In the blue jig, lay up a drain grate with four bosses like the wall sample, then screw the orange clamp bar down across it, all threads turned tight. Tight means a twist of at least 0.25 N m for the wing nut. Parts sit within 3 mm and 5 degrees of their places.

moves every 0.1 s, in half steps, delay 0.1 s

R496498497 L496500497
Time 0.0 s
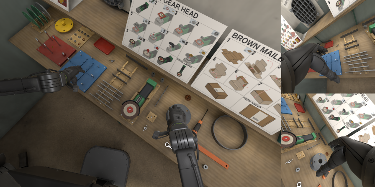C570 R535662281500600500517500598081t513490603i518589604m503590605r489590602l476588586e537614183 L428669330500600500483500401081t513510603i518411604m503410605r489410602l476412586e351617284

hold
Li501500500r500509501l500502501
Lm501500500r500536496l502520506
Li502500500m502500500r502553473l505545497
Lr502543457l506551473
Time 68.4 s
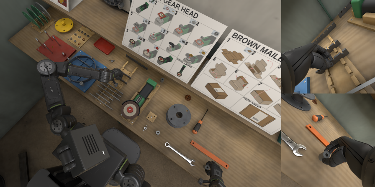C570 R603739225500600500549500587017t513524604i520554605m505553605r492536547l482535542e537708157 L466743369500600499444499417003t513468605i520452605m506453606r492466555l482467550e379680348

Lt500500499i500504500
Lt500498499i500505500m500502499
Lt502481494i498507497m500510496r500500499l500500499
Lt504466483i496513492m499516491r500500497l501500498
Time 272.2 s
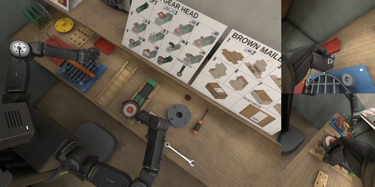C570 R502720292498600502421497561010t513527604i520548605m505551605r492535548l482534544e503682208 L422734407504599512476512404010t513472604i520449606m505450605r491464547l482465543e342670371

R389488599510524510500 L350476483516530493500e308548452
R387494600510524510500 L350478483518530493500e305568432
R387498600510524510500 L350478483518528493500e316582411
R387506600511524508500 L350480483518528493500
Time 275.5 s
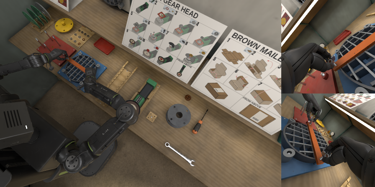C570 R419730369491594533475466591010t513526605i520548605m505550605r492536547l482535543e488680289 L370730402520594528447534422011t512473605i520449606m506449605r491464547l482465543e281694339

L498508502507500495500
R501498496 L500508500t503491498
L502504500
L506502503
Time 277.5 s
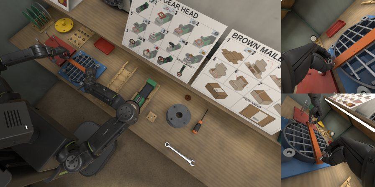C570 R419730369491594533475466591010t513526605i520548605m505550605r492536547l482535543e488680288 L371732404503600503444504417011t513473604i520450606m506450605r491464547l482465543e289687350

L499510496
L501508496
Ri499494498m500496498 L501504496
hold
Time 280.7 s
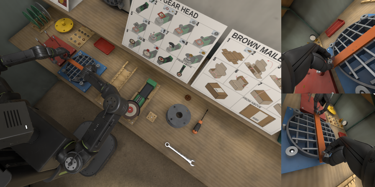C570 R418734371499600498473502596011t513526605i520548605m505551605r492536547l482535543e475668297 L371734404503600503444504417010t512472604i520449606m505450605r491464547l482465543e289687349

hold
Rt501504499i500498499m500499499 Lt501494498i499505498m500502499
Rt500501500i500500501m500500501 Lt500501500i500501500m500501500
Rt500499500i500501500m500501500 Li500499500m500499500
Rt500498500i500502500m500502500 Lt500501500i500498500m500498500
Ri500502499m500503499 Lt500502500i500498500m500497500
Rt500497500i500503500m500503500 Lt500503500i500497500m500497500
Rt500493500i500509500m500507500r500500502l500500502 Lt501507500i500492500m500492500r500500502l500500501
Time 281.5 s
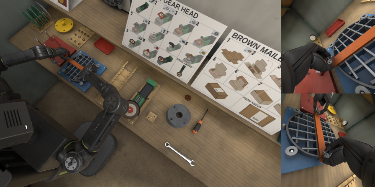C570 R418735371499600498473502596015t513524605i520550605m505553605r492536547l482535543e475669297 L371734404503600503444504417015t512475605i520447606m505448605r491464547l482465543e289687349

Rt500495500r500499503l500499503 Lt501505500i500493499m500494500r500501503l500502505
Rr500498504l500498505 Li500496499r500502506l500501503
Rr500499505
Rr500500503l500500503 Lr500500503l500500501
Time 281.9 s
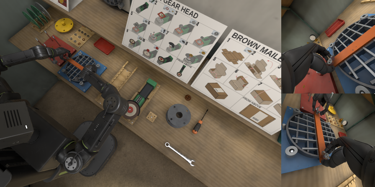C570 R418734371499600498473502596028t513518605i520559605m506559605r492534550l482534546e475669297 L371734404503600503444504417027t512480605i520440605m505441605r492466551l482467546e289687349

Rt500501500r500501503l501500501 Lr500500502
Rr500500502l501500501 Lr500500502l500500501
R501498496 Ll500500501
Rl500500501 Lr500500501l500500501
Rl500500501 L500496498l501500501
Ll501500501
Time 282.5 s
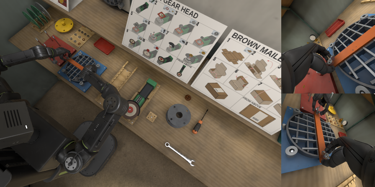C570 R418734371499600498473502596028t513519605i520559605m506560605r492534555l482533549e475669297 L371734404503600503444504417028t512481605i520440605m505441605r492466555l481467548e289687349

hold
Ll500500501
hold
R498486498 L501486496
R498466498 L501466496
R500452488500496500500 L498454498500508500500l500501501
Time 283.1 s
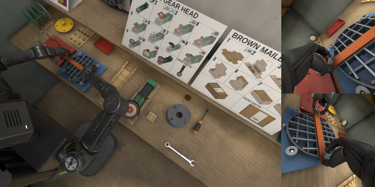C570 R418734371499600498473502596028t513519605i520559605m506560605r492534555l482533550e475668297 L371734404503600503444504417028t512481605i520440605m505441605r492466555l482467549e289687349

R500454467504486499500 L496454497500520500500
R499466461505482497500 L494468497500532502500
R500480469 L495480495500542502500
L493490495500548502500
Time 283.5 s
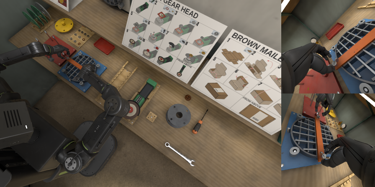C570 R418727368500600499468501595028t513519605i520559605m506560605r492534555l482533550e477665294 L371728404503600503437504422028t512481605i520440605m505441605r492466555l482468550e288687349

L493496497500550502500
L493498497500552502500
R501498496 L491498496500552502500
L491498494500552502500
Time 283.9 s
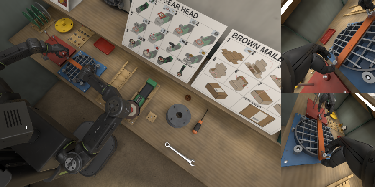C570 R418726367501600500465500594028t513519605i520559605m506560605r492534555l482533550e478665293 L369727403502600501419503442028t513481605i520440605m505441605r492466555l482468550e288687348

L493496495500552502500
L493496495500552502500
L493496497500552502500
L493498497500552502500
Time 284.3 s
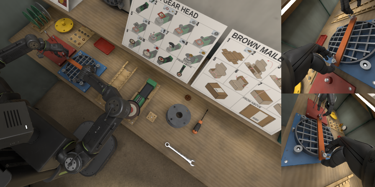C570 R418726367501600500465500594028t513519605i520559605m506560605r492534555l482533550e478665293 L368726403501600500406501467028t513481605i520440605m505441605r492466555l482468550e288687349

L493498497500550502500
L495496495500542502500
Le513488509
hold
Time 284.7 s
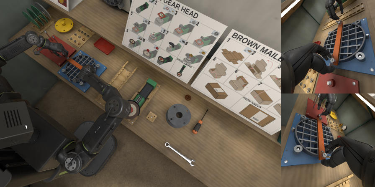C570 R418726367501600500465500594028t513519605i520559605m506560605r492534555l482533550e478665293 L367726403500600500400500494028t513481605i520440605m505441605r492466555l482468550e291686351

hold
hold
hold
hold
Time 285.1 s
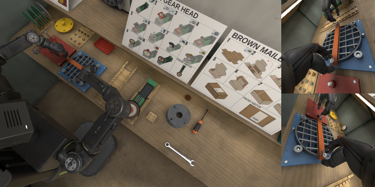C570 R418726367500600500465500594028t513519605i520559605m506560605r492534555l482533550e478665293 L367726403500600500400500499028t513481605i520440605m505441605r492466555l482468550e292685352

Lt504499500i500497501m500499500
Lt523489498i501483500m501489503r500501504l501500501
Lt540471488i502458491m500465501r499492529l500500512
Lt539455474i502452483m499450493r495457545l494480534
Lt517448464i501463481m498450482r494420526l485446530
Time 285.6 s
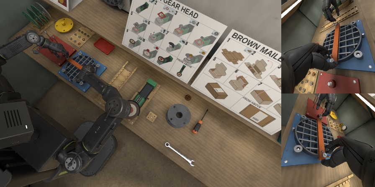C570 R418726367501600500465500594028t513519605i520559605m506560605r492534555l482533550e478665293 L367726403500600500400500499035t536470603i522420605m505426608r491468565l482468554e292684352

Lt494457467i500480484r495426500l483435509
Lt487475481i500491490l490453490
Lt492492495i499499499m500497498l498482489
Lt497505505i494518515m499515509r501505503l500497497
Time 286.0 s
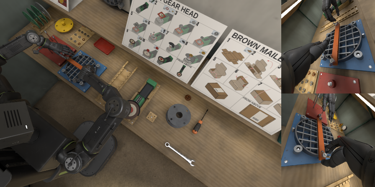C570 R418726367501600500465500594028t513519605i520559605m506560605r492534555l482533550e478665293 L367726403500600500400500499023t552415563i522382584m504377591r485386590l466405580e292684352

Lt495518511i491547525m500559511r502536514l502517510
Lt487529510i494567518m501578487r505571497l508548507
Lt477537502i498558506m502562464r505570466l514562482
Lt477531495m503529462r503542459l512545466
